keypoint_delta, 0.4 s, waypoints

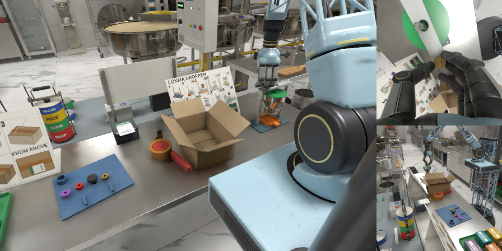R 359 409 967, 0 100 0, 0 0 -100, 23, tips 0 -22 175, 30 11 176, 0 25 179, -30 8 174. Camera 1470, -1 56 83, 100 3 0

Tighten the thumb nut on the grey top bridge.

R499501499500501516500500482t500488500i500519501m500508499r500519503
